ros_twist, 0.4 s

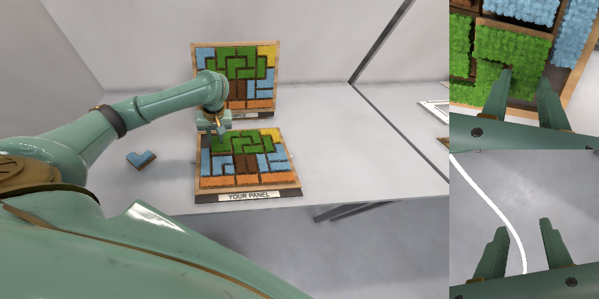R 247 -469 143, 1 0 -100, 96 -29 1, 36. L 458 217 52, 0 0 -100, -50 87 0, 29. Base. Head 26 54. Camera 152 32 484, 52 25 -81, 43 -90 0

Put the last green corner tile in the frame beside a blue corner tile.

right_twist: {linear: {x: 0.000, y: 0.000, z: 0.000}, angular: {x: 0.00, y: 0.00, z: 0.00}}
right_gripper: {position: 0.036}
left_twist: {linear: {x: -0.003, y: -0.004, z: -0.041}, angular: {x: 0.01, y: -0.01, z: 0.00}}
left_gripper: {position: 0.019}
cmd_vel: {linear: {x: 0.000, y: 0.000}, angular: {z: 0.000}}
head: {pan: 0.00, tilt: 0.00}
